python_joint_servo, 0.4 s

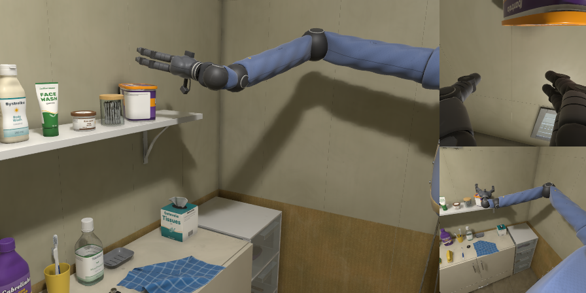R joints 103 9 -110 90 21 -91 1, 1027 145 732, 96 -17 22, 16 98 5, 130, tips 0 -77 176, 15 75 179, -15 75 179. Torso joints 929. Camera 170 1170 717, 50 -84 -22, -86 -52 2
arm.servo_j([1.796, 0.159, -1.924, 1.567, 0.360, -1.581, 0.010])
arm.gripper.move(0.130)
arm.move_thumb(0.000, -0.077, 0.176)
arm.move_index(0.015, 0.075, 0.179)
arm.move_middle(-0.015, 0.075, 0.179)
torso.move(0.929)

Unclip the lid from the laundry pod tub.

arm.servo_j([1.611, 0.106, -1.589, 1.477, 0.285, -1.758, -0.163])
arm.move_thumb(0.000, -0.077, 0.177)
arm.move_index(0.015, 0.076, 0.178)
arm.move_middle(-0.015, 0.076, 0.178)
